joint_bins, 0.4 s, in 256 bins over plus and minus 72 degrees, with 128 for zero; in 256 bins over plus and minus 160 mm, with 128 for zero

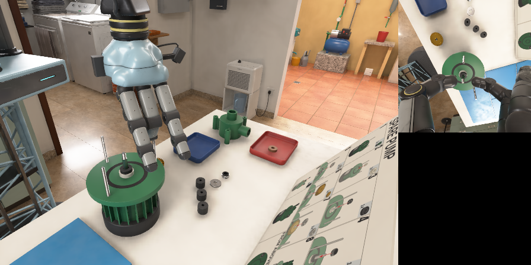R joints 25 24 25 112 -14 46 43, 646 -53 218, 0 0 -100, 81 -59 0, 28, tips 0 -27 158, 30 120 161, 0 25 160, -30 121 161. Torso joints 564. Base. Camera 896 -412 467, -29 81 -51, 94 35 3

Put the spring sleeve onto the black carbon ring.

113 141 127 113 123 131 134 47 128 128 128 128 128 128 128 128 128 128 129 127 128 128 128 128
